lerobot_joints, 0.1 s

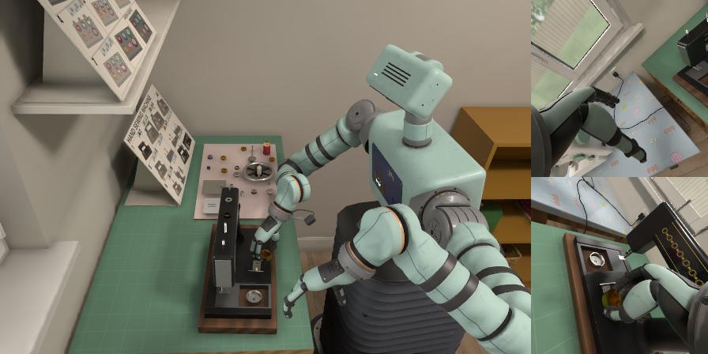R joints 49 23 -46 122 62 -119 87, 431 1 97, 0 -1 -100, 90 43 -1, 26, tips 13 18 104, 20 57 105, 6 56 105. L joints 15 93 31 125 122 -107 74, 414 363 343, 0 0 -100, -100 0 0, 81, tips 13 10 103, 18 -89 104, 3 -90 105. Torso joints 189. Base. Camera 604 809 966, -16 -79 -59, -98 18 3
{"right_j1.pos": 49.2, "right_j2.pos": 23.2, "right_j3.pos": -46.4, "right_j4.pos": 122.3, "right_j5.pos": 61.7, "right_j6.pos": -119.2, "right_j7.pos": 86.7, "right_grip.pos": 32, "right_thumb_x.pos": 12.9, "right_thumb_y.pos": 17.7, "right_thumb_z.pos": 104.2, "right_index_x.pos": 19.9, "right_index_y.pos": 56.5, "right_index_z.pos": 105.0, "right_middle_x.pos": 5.7, "right_middle_y.pos": 55.9, "right_middle_z.pos": 104.9, "left_j1.pos": 14.6, "left_j2.pos": 93.2, "left_j3.pos": 31.1, "left_j4.pos": 125.4, "left_j5.pos": 122.0, "left_j6.pos": -106.5, "left_j7.pos": 74.3, "left_grip.pos": 100, "left_thumb_x.pos": 12.7, "left_thumb_y.pos": 10.3, "left_thumb_z.pos": 103.3, "left_index_x.pos": 17.8, "left_index_y.pos": -89.0, "left_index_z.pos": 104.3, "left_middle_x.pos": 3.4, "left_middle_y.pos": -89.5, "left_middle_z.pos": 105.2, "t1.pos": 188.9, "forward.pos": 0.0, "left.pos": 0.0, "turn_left.pos": 0.0}

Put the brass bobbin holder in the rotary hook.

{"right_j1.pos": 54.1, "right_j2.pos": 17.7, "right_j3.pos": -48.6, "right_j4.pos": 113.3, "right_j5.pos": 58.9, "right_j6.pos": -113.2, "right_j7.pos": 81.3, "right_grip.pos": 14, "right_thumb_x.pos": 13.8, "right_thumb_y.pos": 34.4, "right_thumb_z.pos": 100.4, "right_index_x.pos": 18.8, "right_index_y.pos": 48.6, "right_index_z.pos": 103.0, "right_middle_x.pos": 5.1, "right_middle_y.pos": 48.0, "right_middle_z.pos": 102.0, "left_j1.pos": 14.6, "left_j2.pos": 93.2, "left_j3.pos": 31.1, "left_j4.pos": 125.4, "left_j5.pos": 122.0, "left_j6.pos": -106.5, "left_j7.pos": 74.3, "left_grip.pos": 100, "left_thumb_x.pos": 12.7, "left_thumb_y.pos": 10.3, "left_thumb_z.pos": 103.3, "left_index_x.pos": 17.8, "left_index_y.pos": -89.0, "left_index_z.pos": 104.3, "left_middle_x.pos": 3.4, "left_middle_y.pos": -89.5, "left_middle_z.pos": 105.2, "t1.pos": 188.9, "forward.pos": 0.1, "left.pos": 0.1, "turn_left.pos": 0.0}
